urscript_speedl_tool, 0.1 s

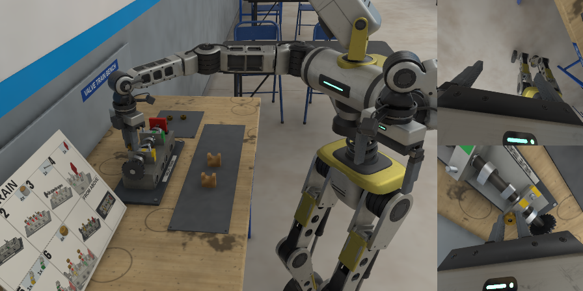R -296 616 1075, 0 100 0, 76 0 -65, 23. L 309 453 653, 0 100 0, -46 0 89, 110. Base. Camera 745, -2 50 86, 100 4 0

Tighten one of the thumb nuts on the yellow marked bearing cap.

speedl(in_tool([0.000, 0.000, 0.000, 0.00, 0.00, 2.23]), a=5) # right
rq_move(223) # right
speedl(in_tool([0.000, 0.000, 0.000, 0.00, 0.00, 0.00]), a=5) # left
rq_move(0) # left
set_base([0.000, 0.000, 0.00])
